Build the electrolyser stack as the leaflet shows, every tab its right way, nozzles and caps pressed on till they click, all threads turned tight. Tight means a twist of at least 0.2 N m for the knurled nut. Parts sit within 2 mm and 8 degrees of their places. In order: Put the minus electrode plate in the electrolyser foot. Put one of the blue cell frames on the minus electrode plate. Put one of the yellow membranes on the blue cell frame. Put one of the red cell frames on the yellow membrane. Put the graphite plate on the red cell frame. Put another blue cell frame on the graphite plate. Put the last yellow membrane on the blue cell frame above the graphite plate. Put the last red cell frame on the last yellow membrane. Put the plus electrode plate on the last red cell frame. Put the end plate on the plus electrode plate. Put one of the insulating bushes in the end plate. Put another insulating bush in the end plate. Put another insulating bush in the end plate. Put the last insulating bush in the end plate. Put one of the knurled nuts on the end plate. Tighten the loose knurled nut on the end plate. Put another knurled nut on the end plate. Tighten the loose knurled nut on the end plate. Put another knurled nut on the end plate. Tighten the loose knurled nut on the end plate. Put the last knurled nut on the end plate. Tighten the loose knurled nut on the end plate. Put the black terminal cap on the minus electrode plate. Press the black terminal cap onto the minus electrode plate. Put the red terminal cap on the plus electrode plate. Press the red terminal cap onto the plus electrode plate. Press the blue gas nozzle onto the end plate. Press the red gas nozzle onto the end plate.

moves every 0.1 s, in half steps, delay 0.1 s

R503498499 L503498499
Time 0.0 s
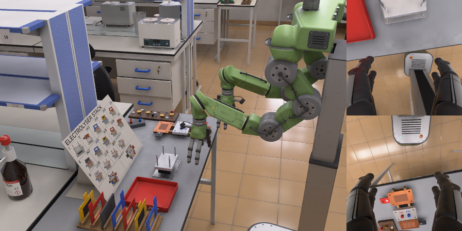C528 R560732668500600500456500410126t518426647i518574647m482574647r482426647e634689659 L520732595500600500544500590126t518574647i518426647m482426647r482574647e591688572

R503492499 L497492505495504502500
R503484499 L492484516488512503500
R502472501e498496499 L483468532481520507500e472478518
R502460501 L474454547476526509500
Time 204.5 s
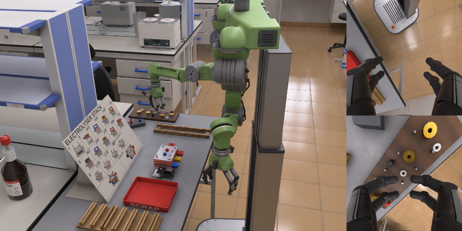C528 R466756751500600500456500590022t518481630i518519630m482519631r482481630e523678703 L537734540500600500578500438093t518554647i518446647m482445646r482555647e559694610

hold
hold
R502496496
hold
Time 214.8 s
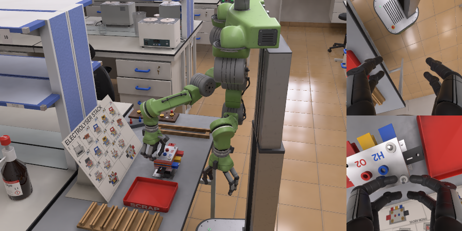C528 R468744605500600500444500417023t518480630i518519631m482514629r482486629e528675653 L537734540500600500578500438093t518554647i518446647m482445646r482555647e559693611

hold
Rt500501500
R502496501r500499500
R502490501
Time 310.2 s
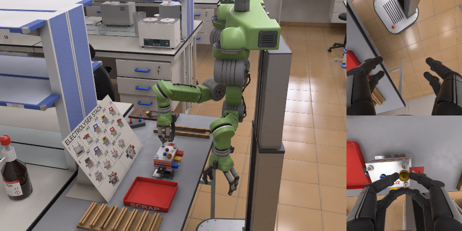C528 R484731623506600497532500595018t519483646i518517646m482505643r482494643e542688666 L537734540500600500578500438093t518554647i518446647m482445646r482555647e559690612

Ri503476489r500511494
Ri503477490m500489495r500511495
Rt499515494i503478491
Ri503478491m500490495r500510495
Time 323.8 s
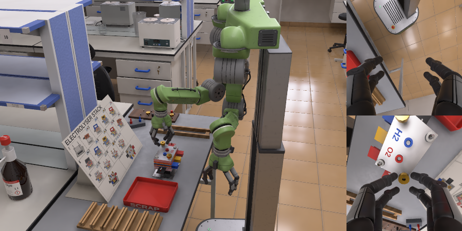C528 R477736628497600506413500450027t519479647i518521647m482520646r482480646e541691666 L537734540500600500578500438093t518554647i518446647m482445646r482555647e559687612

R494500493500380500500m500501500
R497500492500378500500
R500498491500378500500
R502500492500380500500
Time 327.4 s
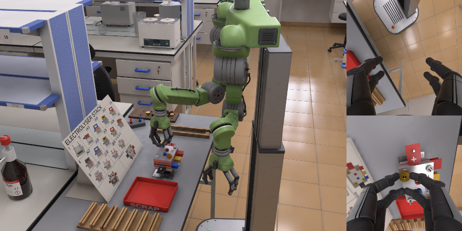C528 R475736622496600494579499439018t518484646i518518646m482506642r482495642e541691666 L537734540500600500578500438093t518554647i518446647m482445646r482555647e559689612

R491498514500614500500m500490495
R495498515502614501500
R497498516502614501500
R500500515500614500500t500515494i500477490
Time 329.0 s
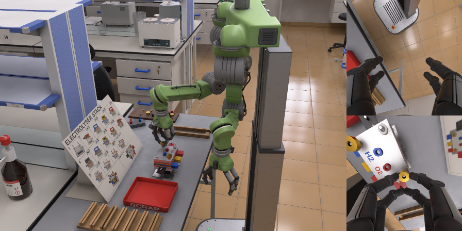C528 R481736628505600504435500576018t518483647i518517646m482506642r482494642e543680667 L537734540500600500578500438093t518554647i518446647m482445646r482555647e559688612

R508500488500606500500i499479491r500508496
R505500494500568500500
hold
R502500501
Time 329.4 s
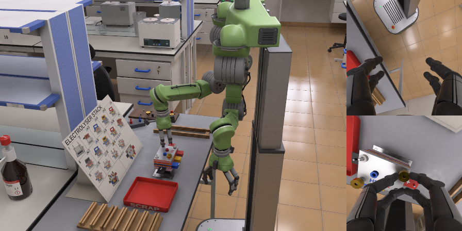C528 R482736626507600501489500599018t518483647i518517646m482506642r482494642e543678667 L537734540500600500578500438093t518554647i518446647m482445646r482555647e559688612

hold
Rt500512496i499484494m500494497r500506497
R501500503500494500500t500504499i500494498m500498499r500502499
R501500503500488500500t500499500i500501500m500501500r500499500
R502500505500476500500t500499500m500501500r500499500
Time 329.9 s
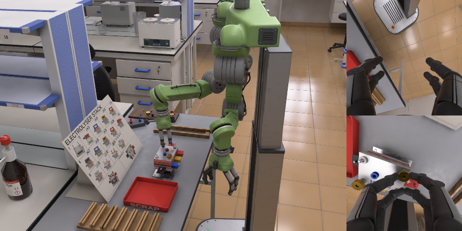C528 R482736626507600501488500599020t518482647i518518646m482506643r482494643e543678667 L537734540500600500578500438093t518554647i518446647m482445646r482555647e559688612

R499500506500460500500t500498500i500502500m500502500r500498500
R493500506500428500500t500498500i500502500m500502500r500498500
R485500504500396500500t500497499i500503500m500503500r500497500
R485500504500382500500i500502500m500504501r500496501e490524493
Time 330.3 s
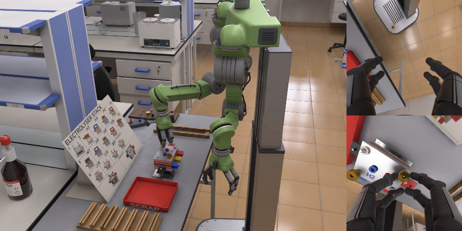C528 R481736627506600502459500591024t518480647i518520647m482508643r482492643e542679667 L537734540500600500578500438093t518554647i518446647m482445646r482555647e559688612

R489498504500380500500t500500499i500500499m500508502r500492502
R492498503500378500500t500501500i500499500m500509503r500491503
R492498503499378502500m500508503r500492503
R493500501499378502500m500505502r500495502
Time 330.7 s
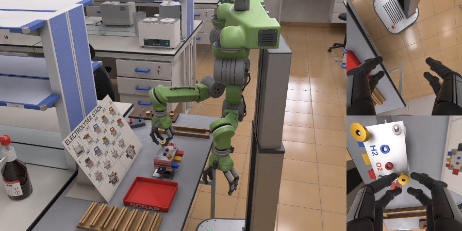C528 R478736628502600506403501526027t518478646i518521646m482515644r482485644e541684665 L537734540500600500578500438093t518554647i518446647m482445646r482555647e559689612

R494500499500378500500m500503501r500497501
R494500495500380500500
R494500495500380500500
R494500493500378500500
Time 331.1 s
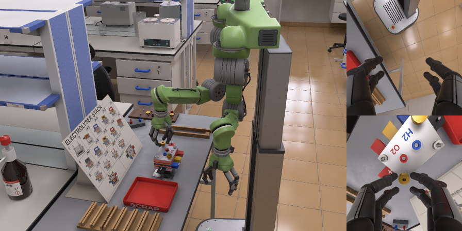C528 R476737627496600504426500433026t518479647i518521647m482520646r482480646e542690666 L537734540500600500578500438093t518554647i518446647m482445646r482555647e559689612

R497498492499378502500r500499500
R500498491499378502500
R502500492502380501500
R503500493502380501500
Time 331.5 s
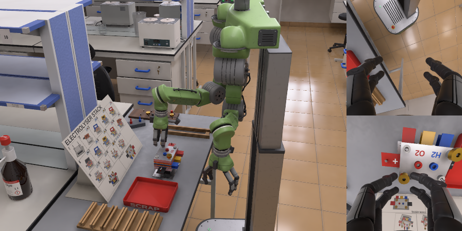C528 R475736626493600500495499400026t518479647i518521647m482520646r482479646e542693666 L537734540500600500578500438093t518554647i518446647m482445646r482555647e559689612

R506500492500378500500
R508498493500378500500
R507498494500380500500
R508500497500380500500
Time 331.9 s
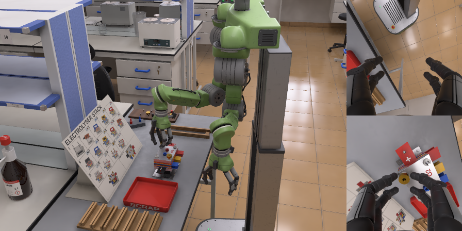C528 R476736624496600494582500442026t518479647i518521647m482521646r482479646e541696666 L537734540500600500578500438093t518554647i518446647m482445646r482555647e559689612

R510500498500378500500
R511498501500378500500
R510498502500378500500
R512500503500380500500e495492497
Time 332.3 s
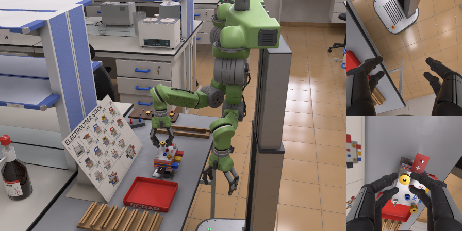C528 R478736623501600493599500516026t518479647i518521647m482521646r482479646e540697666 L537734540500600500578500438093t518554647i518446647m482445646r482555647e559689612

R512500503500380500500e498488499
R517500506500380500500e501496498
R519498507500388500500e503506499
R513498506500428500500e504504502
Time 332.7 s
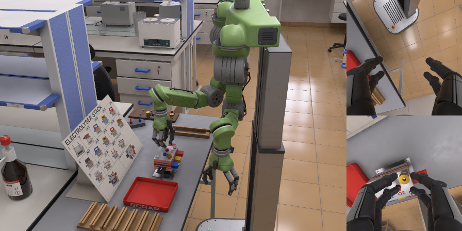C528 R481737624506600497549500587026t518479647i518521647m482521646r482479646e539696665 L537734540500600500578500438093t518554647i518446647m482445646r482555647e559688612

R505498503
R502500501498496499500
hold
hold
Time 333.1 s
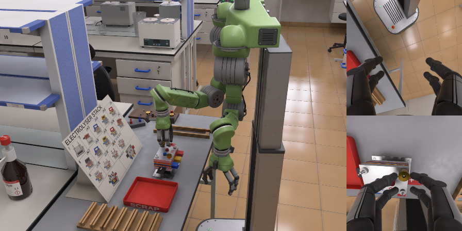C528 R482736625507600498519500598026t518479647i518521647m482521646r482479646e540697665 L537734540500600500578500438093t518554647i518446647m482445646r482555647e559688612

R503498499502504501500t500503500i500497500m500498500r500502500
R503498499502510501500t500505500i500495500m500495500r500505500
R501500498502518501500t500505500i500495500
R499500497500530500500t500499500i500500499m500495500r500505500
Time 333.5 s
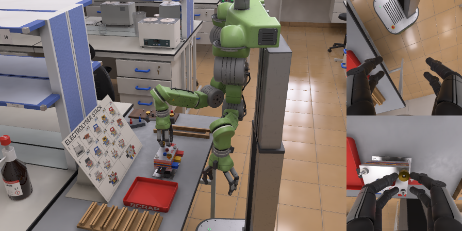C528 R482736625507600499522500598023t518481647i518519647m482519646r482480646e540697665 L537734540500600500578500438093t518554647i518446647m482445646r482555647e559688612

R497500492500562500500t500502499i500497499m500499500r500501500
R494500489500594500500t500511496i500484494m500488495r500512495
R490498489499610502500t500520492i500472488m500476488r500524488
R489498490499612502500t500525488i500465481m500470483r500530483
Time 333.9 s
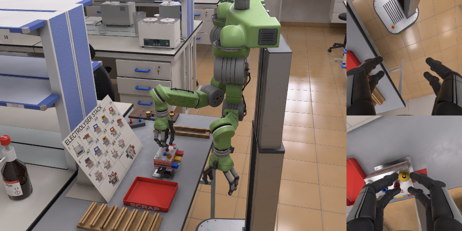C528 R481736623505600496569499572019t518482646i518518646m482510644r482489644e540695665 L537734540500600500578500438093t518554647i518446647m482445646r482555647e559688612

R487498494499614502500t500523489i500467483m500480489r500520489
R486498496500614500500t500522490i500468484m500482490r500518491
R485498500500614500500t501521491i500470486m500484492r500516492
R486498502499612502500t501520491i500471486m500485492r500515492
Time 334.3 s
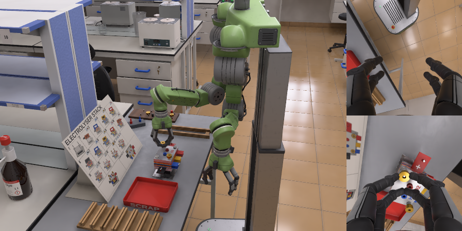C528 R478736621500600493600500497018t518483646i518517646m482505642r482495642e541692666 L537734540500600500578500438093t518554647i518446647m482445646r482555647e559688612

R486498507499612502500t500519492i500472487m500486493r500514493
R487498509500614500500t500518493i500473488r500513494e502494501
R490498513500614500500t500517493m500487494r500512494
R491498514500614500500i500474489m500488494
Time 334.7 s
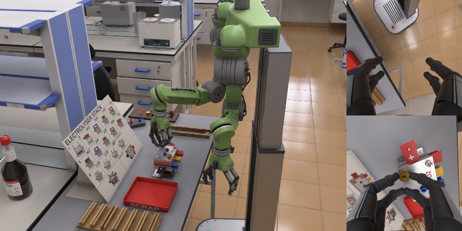C528 R475736623495600495572500431018t518484646i518518646m482505642r482494642e541691666 L538734540500600500578500438093t518554647i518446647m482445646r482555647e559688612

R495500515500614500500t500516493i500475489m500489494r500511494
R497500516502614501500i500476490m500490495r500510495
R501498516502614501500t500515494i500477491r500509496
R506498516499614502500m500491496
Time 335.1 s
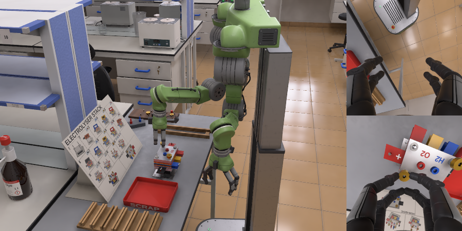C528 R473737626493600500497500400018t519483647i518518647m482505643r482494642e542687666 L538734540500600500578500438093t518554647i518446647m482445646r482555647e559688612

R509500515499614502500
R509500513500614500500t500514494i500478491m500492496r500509496e500486500
R513500510500614500500r500508496
R514500509500614500500i500479491
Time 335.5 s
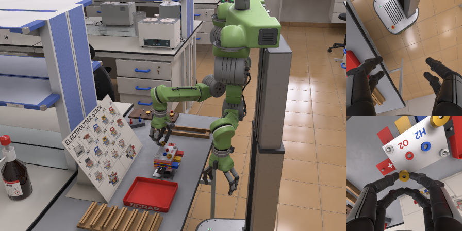C528 R475736629496600506417500444018t519483647i518517647m482505643r482494643e542683667 L538734540500600500578500438093t518554647i518446647m482445646r482555647e559688612

R515500505500614500500m500493497r500507497
R517500501500614500500e500488500
R518500499500614500500m500492496r500508496e500500500
R515500496500614500500e500500500
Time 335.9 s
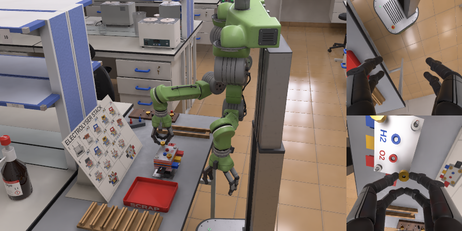C528 R478737630501600507401500514019t519482647i518517646m482506643r482494643e543679667 L538734540500600500578500438093t518554647i518446647m482445646r482555647e559688612

R515500491500614500500e500500500
R514500489500614500500e502496501
R510500487500614500500t500514495i501481493m500494497r500506497e500498500
R506500487500608500500i501480492m500493497r500507497e502498501
